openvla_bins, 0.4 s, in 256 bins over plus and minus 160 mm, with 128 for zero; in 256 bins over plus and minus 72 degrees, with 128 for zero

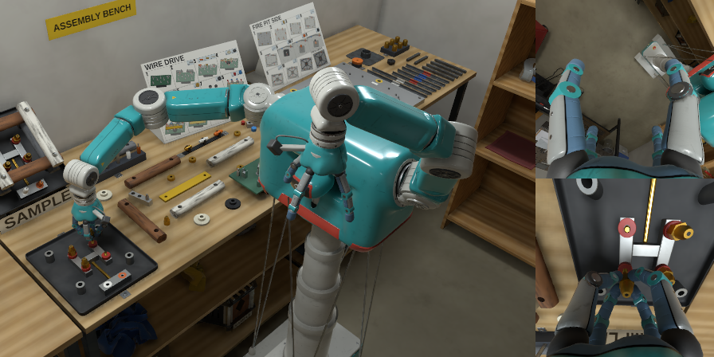R -509 157 1643, -7 78 62, -100 -1 -9, 16, tips 0 -13 123, 15 0 123, 0 16 124, -13 0 123. L 92 33 1045, -7 79 61, -73 -46 51, 126, tips 0 73 123, 73 0 123, 0 -73 123, -73 0 123. Base. Camera 1240, 6 -79 -62

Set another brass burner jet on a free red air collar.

128 139 138 128 128 128 0 128 128 128 128 128 128 128 128 128 128 128 128 128 128 128 128 128 128 255 128 128 128 128 128 128 128 128 128 128 128 128 128 128 128
